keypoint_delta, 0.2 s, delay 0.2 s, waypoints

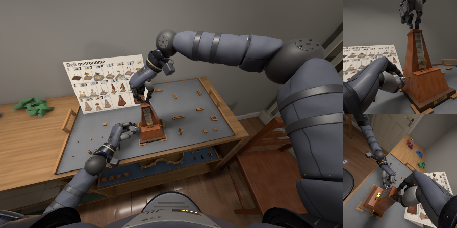R -109 333 356, 0 100 0, -97 0 -22, 1, tips 15 35 124, 16 59 125, 6 43 74, -10 40 66, -22 39 60. L -185 510 336, 58 52 63, 12 71 -70, 1, tips 15 -35 124, 16 -57 125, 6 -45 63, -10 -42 56, -22 -42 51. Base. Head 0 50. Camera 1410, 0 77 64, 100 0 0

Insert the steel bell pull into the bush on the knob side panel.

R501500500503499501495499499t500500500i500500500m500500500r500500500l500500500 L506500502500498503501504497t501489497i502511496m500500500r500501501l500500500 B500500500 E501500
